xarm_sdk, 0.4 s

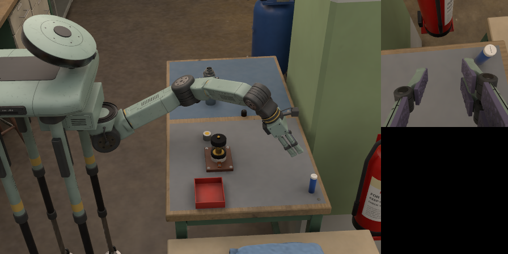R 923 -172 139, 56 -2 -82, -4 -100 -1, 42. Base. Camera 611 -1439 1196, -3 79 -61, 100 1 -3
arm.set_servo_cartesian([923.0, -172.0, 139.0, -179.5, -34.4, -2.8])
arm.set_gripper_position(299)
base.move(0.0, 0.0, 0.0)

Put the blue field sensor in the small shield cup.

arm.set_servo_cartesian([958.6, -248.7, 132.7, -179.3, -35.4, -6.8])
base.move(-0.2, 0.0, 0.0)
